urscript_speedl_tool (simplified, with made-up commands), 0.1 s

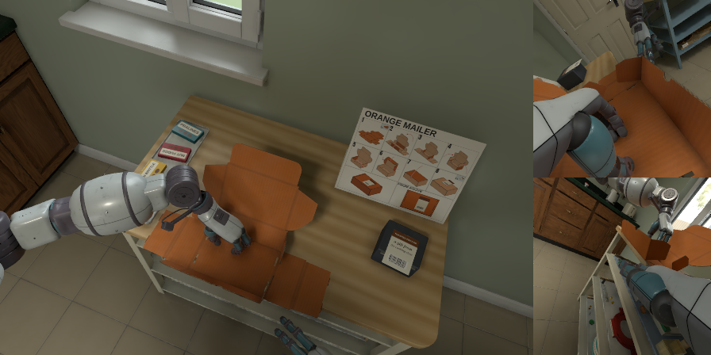R 174 1072 132, -16 97 18, -64 -24 72, 35, tips 73 128 91, 38 177 119, 6 189 126. L -60 980 433, 0 100 1, -95 0 32, 36, tips 21 -30 153, 30 -85 154, 6 -86 154. Base. Camera 1823, 5 82 57, 100 -6 0

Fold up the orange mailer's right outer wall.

right: speedl(in_tool([0.000, 0.000, 0.000, 0.00, 0.00, 0.00]), a=5)
right: rq_move(179)
right: set_thumb([0.000, 0.000, 0.000])
right: set_index([0.000, 0.000, 0.000])
right: set_middle([0.000, 0.000, 0.000])
left: speedl(in_tool([0.000, 0.000, 0.000, 0.00, 0.00, 0.00]), a=5)
left: rq_move(181)
left: set_thumb([0.000, 0.000, 0.000])
left: set_index([0.000, 0.000, 0.000])
left: set_middle([0.000, 0.000, 0.000])
set_base([0.000, 0.000, 0.00])
